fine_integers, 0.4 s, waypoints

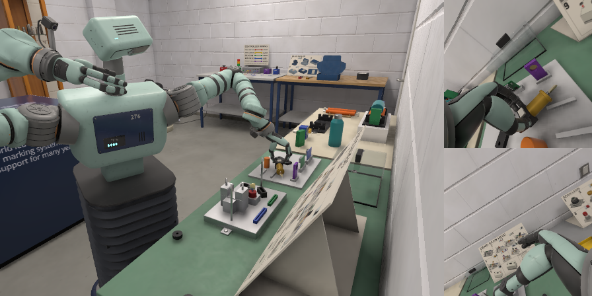R 400 -75 399, 3 95 -30, 98 -8 -16, 81, tips 13 -10 103, 18 89 104, 3 90 105. L 338 492 44, 1 0 -100, -67 -74 -1, 23, tips 13 -21 104, 17 -57 105, 3 -57 105. Base. Camera 1022 -229 469, -78 52 -36, 56 83 -2
40038,-7518,39861,-15434,-12674,-9636,8060,1259,-1032,10330,1784,8897,10429,338,8961,10529,33759,49181,4357,-29250,11299,-64,2328,1272,-2094,10425,1692,-5683,10520,310,-5681,10485,0,0,0

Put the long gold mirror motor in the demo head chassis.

39993,-7521,39886,-15432,-12677,-9640,8060,1258,-1031,10331,1784,8896,10429,337,8961,10529,34037,48458,7674,-29726,10192,4,810,1570,-4750,9538,1655,-3782,9925,330,-4690,10203,1,1,0
